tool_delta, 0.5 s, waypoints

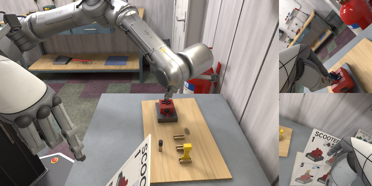R -155 228 198, 0 100 0, 88 0 -48, 74, tips 9 -10 133, 17 112 134, 7 47 80, -11 44 71. L 85 397 544, -26 96 6, 7 8 -99, 0, tips 17 -41 135, 18 -55 136, 7 -48 68, -11 -46 61. Camera 507, -2 58 82, 100 4 0

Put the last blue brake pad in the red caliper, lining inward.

R500500500500500500499t500500500i500500500m500500500r501499500 L498499494500500500500t499505499i499491500m500500502r500501501
